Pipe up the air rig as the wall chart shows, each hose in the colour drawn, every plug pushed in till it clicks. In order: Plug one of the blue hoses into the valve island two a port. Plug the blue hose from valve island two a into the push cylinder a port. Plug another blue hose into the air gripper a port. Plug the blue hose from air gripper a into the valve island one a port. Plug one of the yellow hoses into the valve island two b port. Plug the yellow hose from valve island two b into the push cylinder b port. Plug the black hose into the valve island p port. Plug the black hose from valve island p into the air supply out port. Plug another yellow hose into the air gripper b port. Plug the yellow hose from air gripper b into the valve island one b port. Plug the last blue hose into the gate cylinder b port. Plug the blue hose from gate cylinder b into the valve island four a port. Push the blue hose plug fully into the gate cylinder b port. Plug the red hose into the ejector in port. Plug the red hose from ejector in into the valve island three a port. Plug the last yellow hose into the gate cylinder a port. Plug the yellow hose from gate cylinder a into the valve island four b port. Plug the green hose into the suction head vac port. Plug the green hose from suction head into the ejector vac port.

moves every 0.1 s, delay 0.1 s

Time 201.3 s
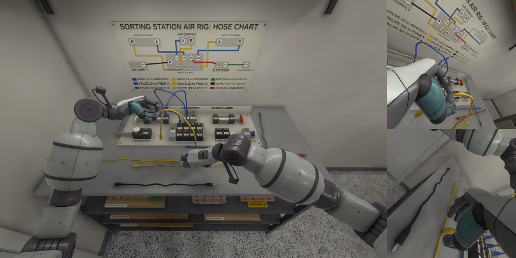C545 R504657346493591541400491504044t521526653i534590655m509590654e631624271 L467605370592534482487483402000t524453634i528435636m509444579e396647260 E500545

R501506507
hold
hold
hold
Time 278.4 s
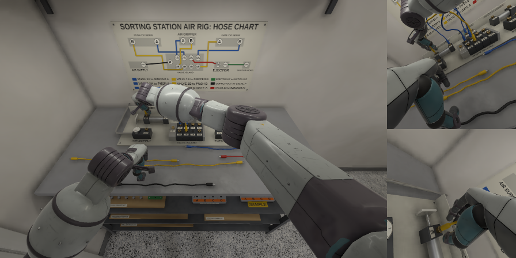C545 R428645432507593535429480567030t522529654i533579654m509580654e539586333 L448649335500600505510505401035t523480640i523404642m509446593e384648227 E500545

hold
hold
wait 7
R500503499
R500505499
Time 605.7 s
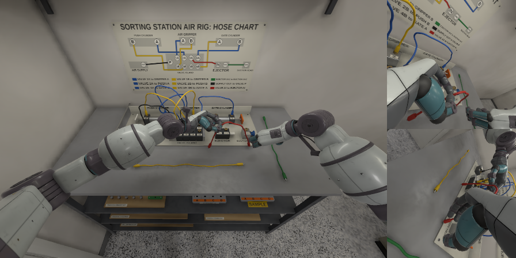C545 R583647367519583553402520504044t521526653i534590654m509590655e645621244 L533628376592534482488483402000t524453634i528435636m509444579e386619293 E500545

R483524519
R490523523501500499500
R495519522
R497514518
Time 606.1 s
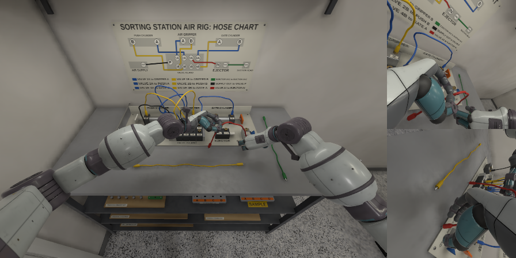C545 R576656374524577559404528503044t521526653i534590654m509590655e639628248 L533628376592534482488483402000t524453634i528435636m509444579e386619293 E500545

R498511512
R499506506
R500502502
hold
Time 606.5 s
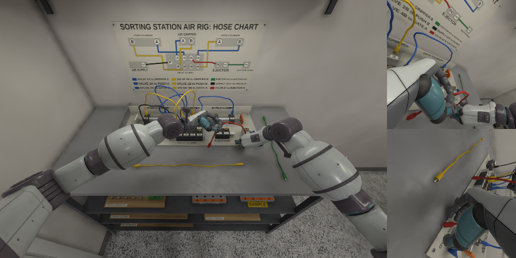C545 R575661379524577559404528503044t521526653i534590654m509590655e635630252 L532628376592534482488483402000t524453634i528435636m509444579e386619293 E500545

hold
hold
hold
hold
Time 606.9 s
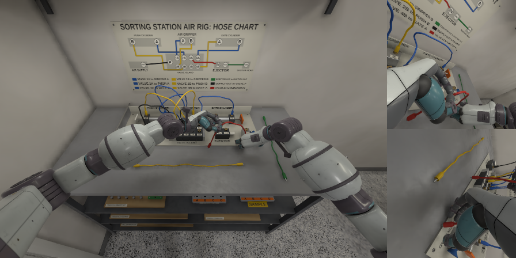C545 R575661380524577559404528503044t521526653i534590654m509590655e635630252 L532628376592534482488483402000t524453634i528435636m509444579e386619293 E500545

R500501501501500500500t500503500m500498500
R500502501502499499500t500506500i500496500m500495500
Rt500506500m500494500
Rt500505500i500496500m500494500
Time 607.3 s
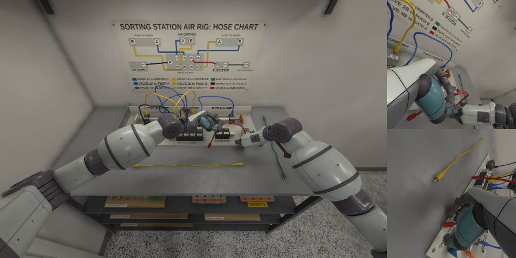C545 R574661380524576560404528503040t521528653i534589654m509588655e635630252 L532628377592534482488483402000t524453634i528435636m509444579e386619293 E500545

Rt500504500i500496500m500494500
Rt500504500i500496500m500494500
Rt500504500i500496501m500494500
Rt500504500i500496501m500494500
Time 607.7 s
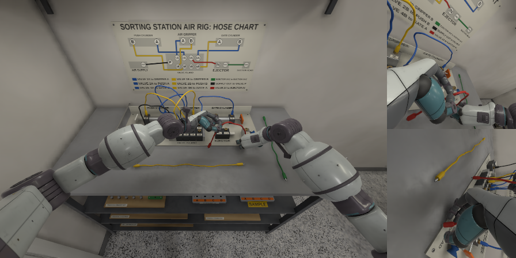C545 R575661380524576560404528503028t521534653i534584654m509581655e635630252 L532628376592534482488483402000t524453634i528435636m509444579e386619293 E500545

Rt500504500i500496500m500494500
Rt500505500i500493500m500494500
Rt500505500i500493500m500494500
Rt500505500i500494500m500494500
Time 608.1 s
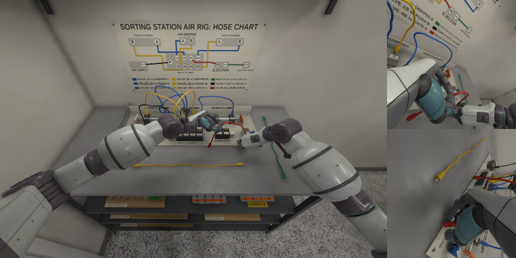C545 R575661380524576560404528503017t522539653i534578655m509573655e635630252 L532628376592534482488483402000t524453634i528435636m509444579e386619293 E500545

Rt500505500i500493500m500494500
Rt500505500i500493500m500495500
Rt500504499i499497499m499498499
Rt501512496i498494497m499495497
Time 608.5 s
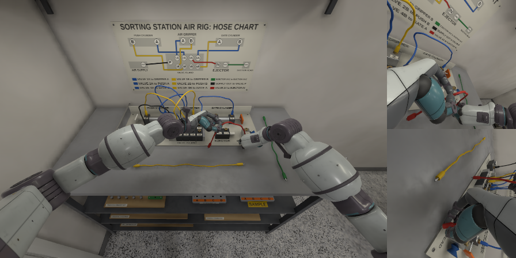C545 R575661380524576560404528503005t521543654i534572656m509566655e635630252 L532628376592534482488483402000t524453634i528435636m509444579e386619293 E500545

Rt503521492i498491495m499492495
Rt503522491i498488495m499492495
Rt504520493i497485495m499493497
Rt504518494
